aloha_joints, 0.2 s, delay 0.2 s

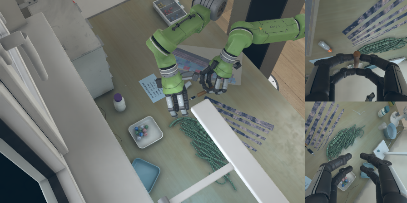R joints 22 -26 66 72 68 -117 15, 516 -245 210, 40 36 -84, 89 7 46, 19, tips 18 -17 146, 18 17 147, -18 17 147, -18 -17 147. L joints -61 -26 49 76 8 -83 -57, 356 -172 112, 46 -30 -83, 76 62 19, 9, tips 18 14 131, 18 -12 131, -18 -6 129, -18 6 129. Torso joints 762. Camera 1046 -162 1259, -45 -16 -88, -25 97 -4
[-1.072, -0.453, 0.862, 1.329, 0.137, -1.448, -0.993, 0.07, 0.018, 0.014, 0.131, 0.018, -0.012, 0.131, -0.018, -0.006, 0.129, -0.018, 0.006, 0.129, 0.386, -0.450, 1.156, 1.249, 1.190, -2.044, 0.261, 0.15, 0.018, -0.017, 0.146, 0.018, 0.017, 0.147, -0.018, 0.017, 0.147, -0.018, -0.017, 0.147, 0.762]

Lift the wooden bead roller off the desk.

[-0.788, -0.403, 0.974, 1.350, 0.384, -1.636, -1.619, 0.00, 0.018, 0.006, 0.126, 0.018, 0.001, 0.123, -0.018, 0.004, 0.124, -0.018, -0.004, 0.124, 0.331, -0.507, 1.184, 1.296, 1.170, -2.035, 0.309, 0.15, 0.018, -0.017, 0.146, 0.018, 0.017, 0.147, -0.018, 0.017, 0.147, -0.018, -0.017, 0.147, 0.762]
